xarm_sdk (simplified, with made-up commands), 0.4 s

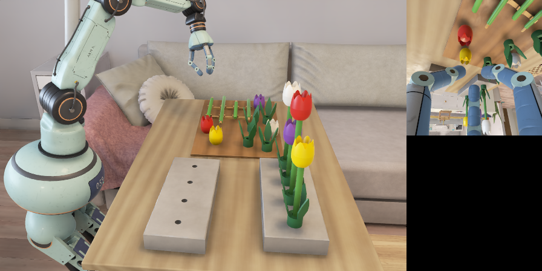R 422 266 233, 22 -40 -89, 97 0 24, 26, tips 0 -22 146, 18 10 145, -18 10 145. Base. Camera 533 -1145 665, -8 89 -45, 100 8 -1
arm.set_servo_cartesian([422.2, 265.8, 233.0, 164.8, 22.9, 83.9])
arm.set_gripper_position(157)
arm.move_thumb(0.0, -22.4, 145.9)
arm.move_index(18.0, 9.7, 145.2)
arm.move_middle(-17.7, 10.1, 145.2)
base.move(0.0, 0.0, 0.0)

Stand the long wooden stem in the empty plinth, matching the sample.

arm.set_servo_cartesian([423.5, 347.5, 170.7, 165.2, 20.4, 83.8])
arm.set_gripper_position(200)
arm.move_thumb(0.0, -24.7, 146.8)
arm.move_index(22.0, 12.0, 146.5)
arm.move_middle(-21.7, 12.8, 146.5)
base.move(-0.1, 0.1, 0.0)
